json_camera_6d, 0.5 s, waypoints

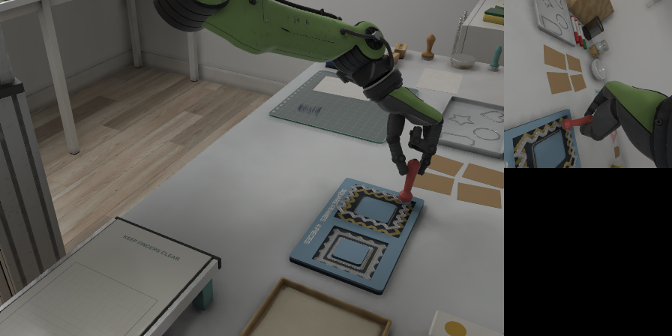R 272 -2 864, 1 99 11, 99 -2 11, 6, tips 15 32 124, 15 61 125, 6 45 62, -10 43 56. Camera 549, 0 -84 -54
{"arm": {"position": [0.272, -0.002, 0.864], "rotation": [-0.109, -0.113, 0.988, 0.994, -0.020, 0.108], "gripper": 0.006, "thumb": [0.015, 0.032, 0.124], "index": [0.015, 0.061, 0.125], "middle": [0.006, 0.045, 0.062], "ring": [-0.010, 0.043, 0.056]}}

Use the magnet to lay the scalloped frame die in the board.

{"arm": {"position": [0.273, -0.002, 0.862], "rotation": [-0.105, -0.112, 0.988, 0.994, -0.020, 0.103], "gripper": 0.000, "thumb": [0.016, 0.042, 0.121], "index": [0.017, 0.051, 0.122], "middle": [0.006, 0.045, 0.062], "ring": [-0.010, 0.043, 0.056]}}
